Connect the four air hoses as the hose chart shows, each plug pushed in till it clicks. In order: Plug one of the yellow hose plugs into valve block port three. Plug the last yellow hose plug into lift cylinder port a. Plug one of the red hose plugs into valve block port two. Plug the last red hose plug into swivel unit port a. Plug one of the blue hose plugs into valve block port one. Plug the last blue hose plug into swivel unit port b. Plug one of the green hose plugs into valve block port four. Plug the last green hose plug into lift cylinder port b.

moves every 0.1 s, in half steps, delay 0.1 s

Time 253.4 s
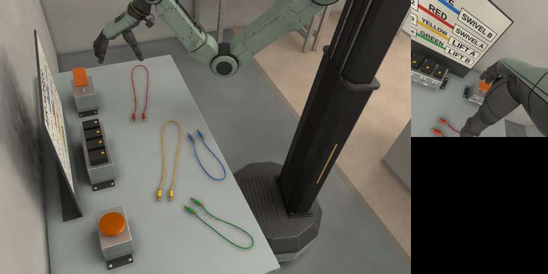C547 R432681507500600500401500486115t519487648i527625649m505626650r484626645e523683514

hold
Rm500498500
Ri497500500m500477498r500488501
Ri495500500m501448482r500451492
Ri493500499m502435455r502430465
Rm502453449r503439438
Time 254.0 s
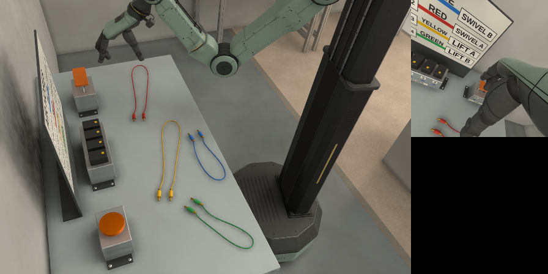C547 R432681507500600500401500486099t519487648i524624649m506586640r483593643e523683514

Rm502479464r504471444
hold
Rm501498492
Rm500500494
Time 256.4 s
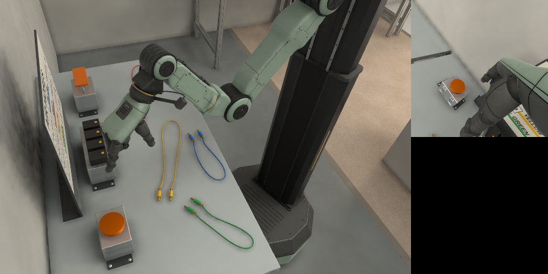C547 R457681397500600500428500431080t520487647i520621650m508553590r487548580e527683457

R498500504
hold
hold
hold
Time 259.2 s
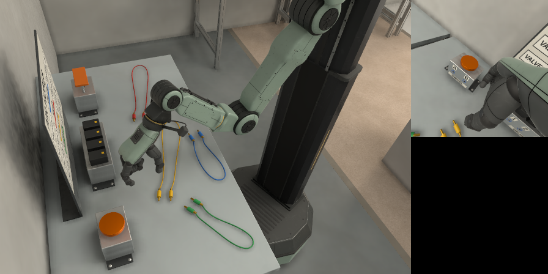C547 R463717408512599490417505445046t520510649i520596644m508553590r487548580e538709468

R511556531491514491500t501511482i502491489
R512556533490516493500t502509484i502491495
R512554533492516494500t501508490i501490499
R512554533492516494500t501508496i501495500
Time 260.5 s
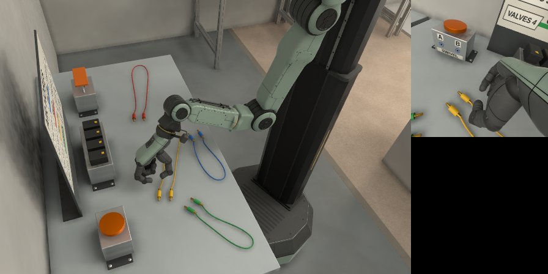C547 R469744423521594472406511466013t523533628i523578630m508552589r487548579e558719484

R502510492i500501500
R504522484
R508534477502498501500
R510538473
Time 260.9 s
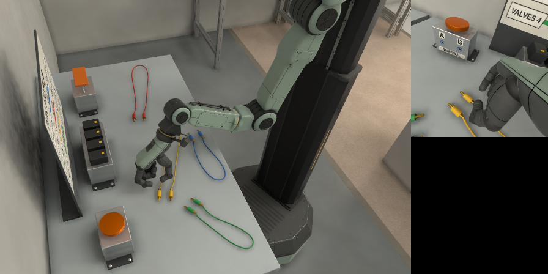C547 R469747420521594472407511466012t522534629i523579630m508552590r487548579e558720483

R508536481500498500500
R504528488t500501500i500498500
R502520496t500505500i500495500
R501514498
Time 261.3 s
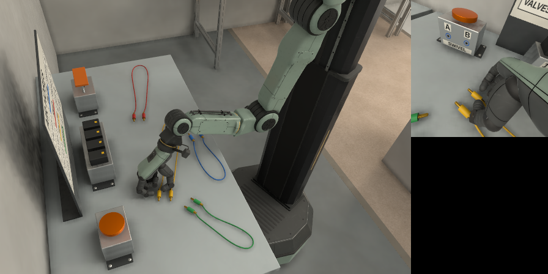C547 R471754417521594473407511465011t522534629i523578630m508552590r487548579e560720483

Ri500495500
Ri500495500
Rt500501500
Rt500501500i501495500
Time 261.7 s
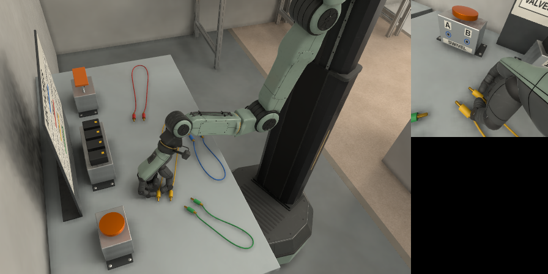C547 R471755416521594473407511465003t522539629i524571630m508552590r487548579e561720483

Rt500498500i500500501
Rt501502498i501497498m500500498r500501499
Rt501507496i501494496m500499496r500500497
Rt501510496i501491495r500500496
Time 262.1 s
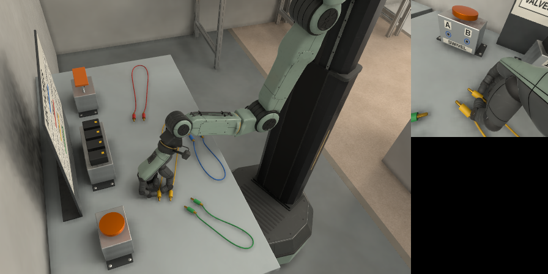C547 R471755417521594473407511465002t522539628i525569630m508552589r487549579e561720483

R500500500t501508497m500500496
Rt500505499i501494499m500500496r500500497
R500496500t500502500i500497500m500500496r500500497
R500494500m500500496r500500497
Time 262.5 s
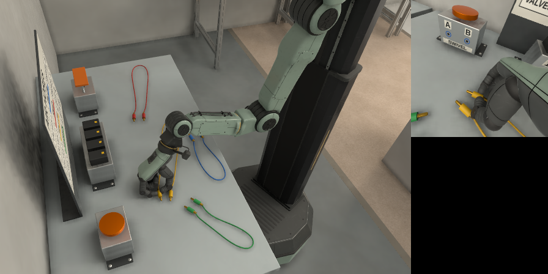C547 R471755417521594473407511465000t522541628i525567630m508552584r487548575e561720483

R499486502t501503499i501497498m500500496r500501497
R498476504t501505499i501495498m500500496r500501497
R498464504
R500456504m500501497r500501497
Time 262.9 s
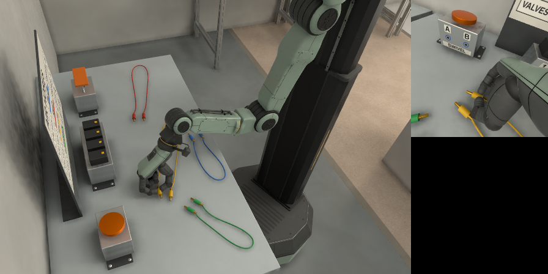C547 R471751417521594473407511465000t522541628i525567631m508552579r487549571e560720483

R498460504
R498470504t500505498i501494497r499501498
R499484502i501495497m500501499r499502499
hold
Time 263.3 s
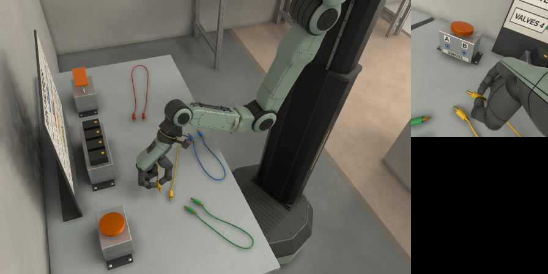C547 R470743418521594473407510465000t522541629i525567631m508553576r486550568e558719482

hold
hold
hold
R497498510499508502500
R493494521499518502500
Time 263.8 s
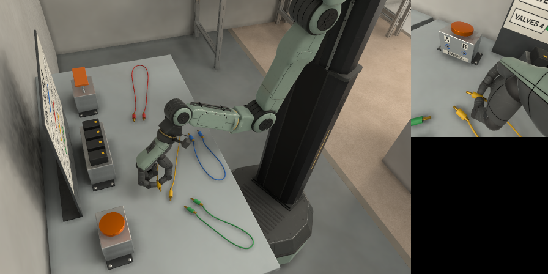C547 R470743418521594473407510466000t522541629i525567631m508554576r486552568e558719482

R489490535499532502500
R485486546499544502500t501505498i501494497
R484488552501548503500
R482488552501550503500t501506497i501493496
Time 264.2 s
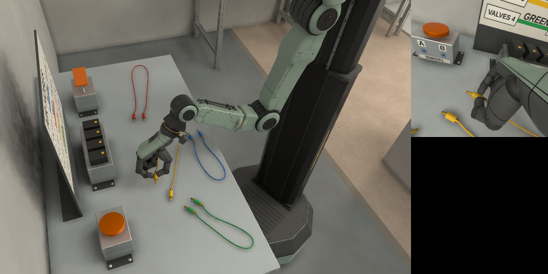C547 R467741426511594467401509492000t522541629i525567631m508554576r486552568e561720484

R480492551501550503500t501508497i501492496
R479496552501550503500t501509496i502491495
R477502551503550504500t501510495i502490494
R474504550504552502500t501511495i502489493
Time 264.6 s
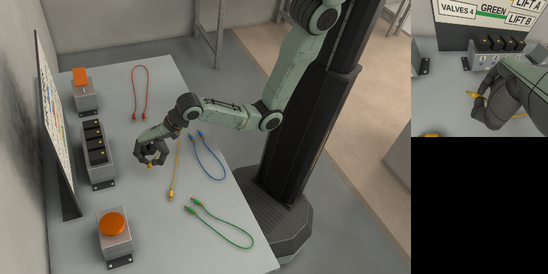C547 R461740438496594466405507530000t522541629i525567631m508554576r486552568e565721485

R473506547504552502500
R473506547504550502500
R472506549504550502500
R472506549504552502500
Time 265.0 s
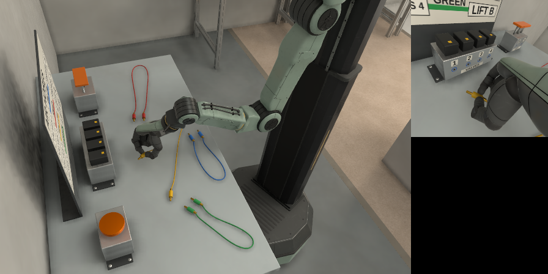C547 R455741449483594471423505563000t522541629i524567631m508554576r486552568e563721484

R472506549504552502500
R470508548504550502500
R461510547504544502500
R452514545504536500500
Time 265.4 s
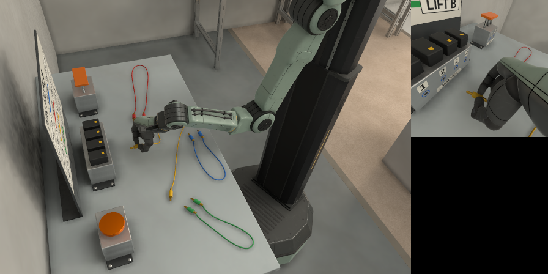C547 R448743460472594481452503588000t522541629i524567631m508554576r486552568e556719481

R447514533503524499500
R449512520502512501500
R462506507502506501500
R479500498
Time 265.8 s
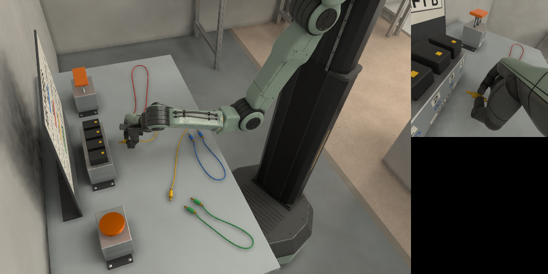C547 R436746466469594487467502594000t522541629i524567631m508554576r486552568e546715478

R490498497t501509496i502490494
Rt501506498i501493496
Rt501504498i501495496
hold
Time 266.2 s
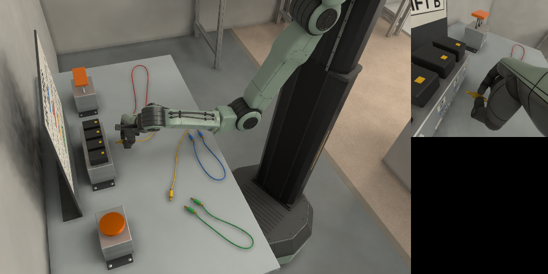C547 R434745466469594487467502594000t522541629i525567631m508554576r486552568e543713477

R499500497i501495497
R492500494
R484498492501500498500
R479498489500500496500
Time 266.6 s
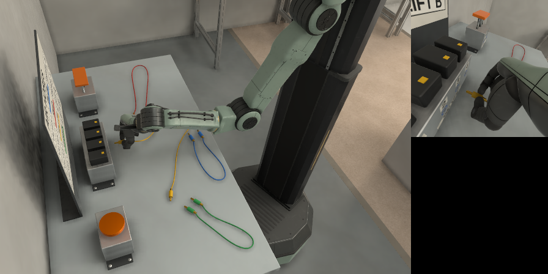C547 R433745465469594488467502594000t522541628i525567631m508554576r486552568e542713477

R477498488
R480500492
R485500494
R490500497
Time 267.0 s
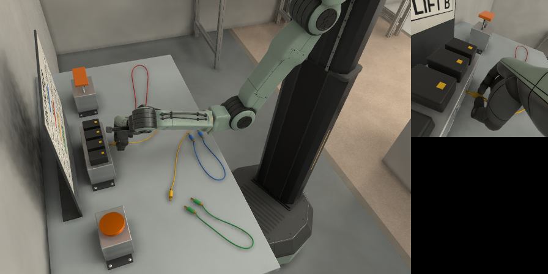C547 R428745463471595488467502594000t522541628i525567631m508554576r486552568e537710475

R492498498
R495498497
Rt501506498i502493496
Rt501507498i502492496
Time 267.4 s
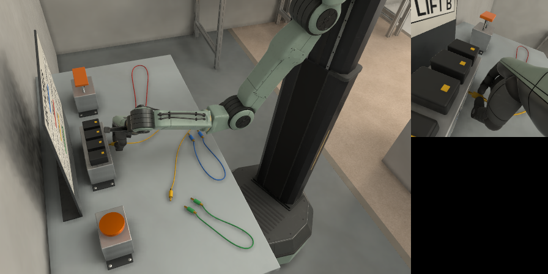C547 R427745463471595488467502594000t522541628i525567631m508554576r486552568e536709474

Rt501508497i502491495
Rt502511495i502488493
R495500497500506500500t503517492i503483489m500500501
R490500497500514500500t503519490i503480487
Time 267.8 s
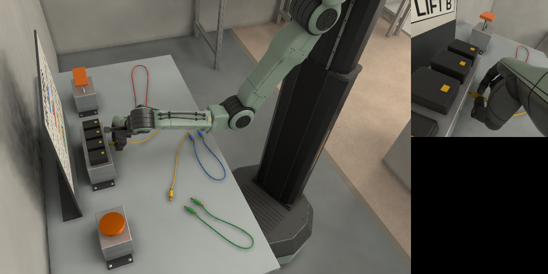C547 R427745463471595488468502595000t522542629i526567631m508554576r486552568e536709474

R487500495t503520489
R482500495501504498500m500500499
R479498493500502500500i504480486
R475498491
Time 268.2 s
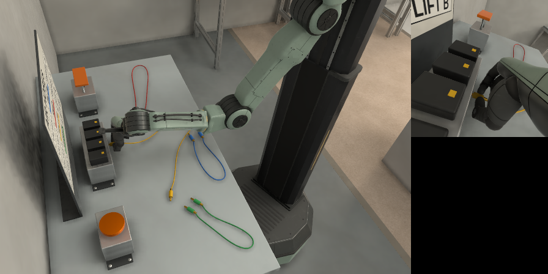C547 R425745462471595490474502596000t520542628i525567631m508554576r486552568e532707472

R475500491
R479500493
R481500492
hold
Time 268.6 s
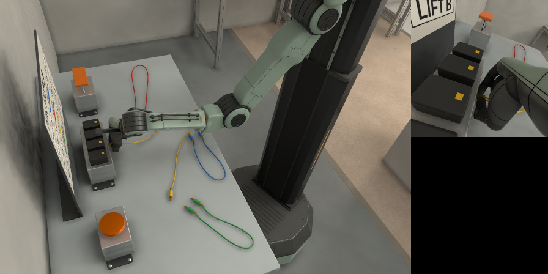C547 R424745461471595490474502597000t517543628i525567631m508554576r486552568e530705471

hold
R494500499
R504500502t506515493i503484491
R505500503t502505498i501494497
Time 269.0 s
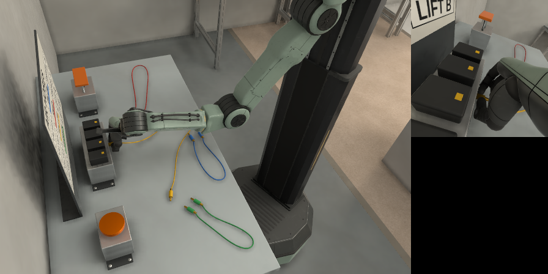C547 R424745461470595490474502596000t518543628i525567631m508554576r486552568e530706472

Rt499500500i500501500
Rt499499500
Ri500501500
Rt499499500i499501500
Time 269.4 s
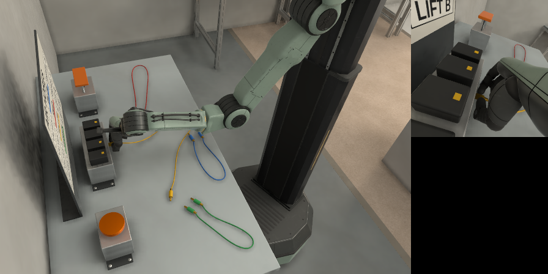C547 R424745462470595490474502597001t518541628i525568632m508554576r486552568e531706472

Rt499497500i499503500
Rt501492500i499510499m500499504r500499503
Rt503488500i499511498m500499507r501497507
Rt504493501i499507499m500500507r501497508
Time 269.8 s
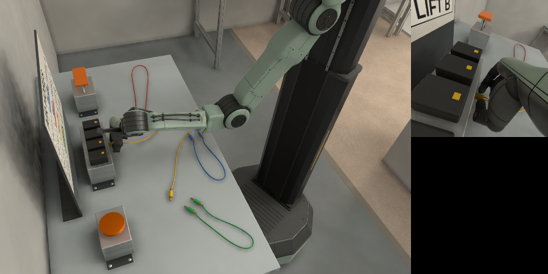C547 R424745462471595490474502597008t518536628i524575631m508553578r486551569e531706472

Rt503499501m500500507r500498508
Rt502503500m500500507
Rr500500503
Rm500500503r500500502
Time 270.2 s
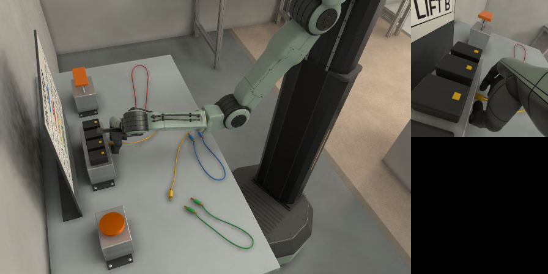C547 R424745462470595490474502597014t521533629i523579630m508552587r486548578e531706472

hold
Rm500500501
R498500499
R496500498
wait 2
